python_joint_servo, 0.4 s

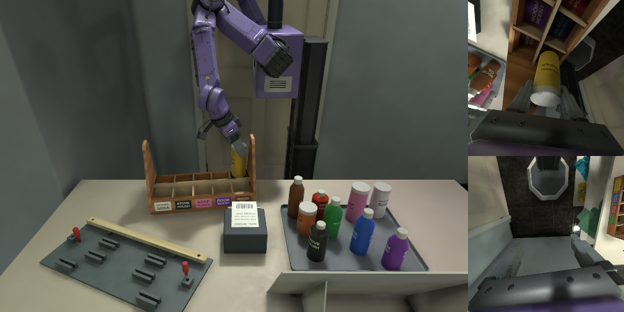R joints 156 25 60 115 -7 -91 86, 345 -48 421, 0 0 -100, -13 99 0, 94. L joints 131 -10 -46 135 59 -58 139, 199 404 171, -40 -16 -90, 37 -93 0, 51. Torso joints 823. Base. Camera 206 1292 640, 1 -87 -49, -100 -1 -1
right.servo_j([2.720, 0.436, 1.049, 2.003, -0.125, -1.594, 1.494])
right.gripper.move(0.094)
left.servo_j([2.281, -0.181, -0.809, 2.360, 1.035, -1.013, 2.421])
left.gripper.move(0.051)
torso.move(0.823)
base.move(0.000, 0.000, 0.000)

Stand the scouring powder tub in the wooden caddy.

right.servo_j([2.722, 0.438, 1.049, 2.005, -0.125, -1.594, 1.494])
left.servo_j([2.152, -0.060, -0.711, 2.295, 1.095, -0.846, 2.332])
left.gripper.move(0.041)
